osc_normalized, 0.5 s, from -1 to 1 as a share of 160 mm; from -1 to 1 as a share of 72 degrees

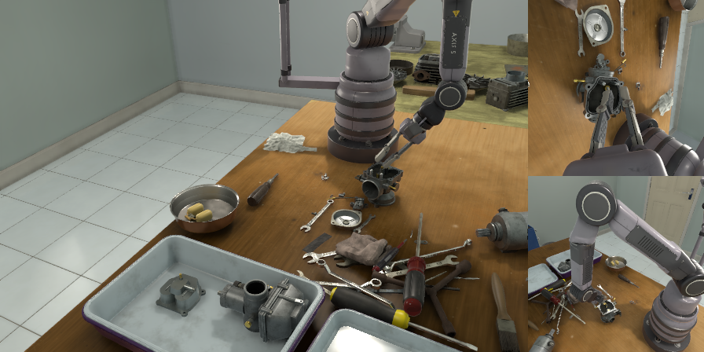R 294 66 122, -3 -59 -81, -4 -81 59, 10. Camera 1263 57 628, -83 -24 -50, -25 97 -5

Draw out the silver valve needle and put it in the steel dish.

[0.001, -0.002, -0.076, 0.000, 0.000, 0.000, 0.78]
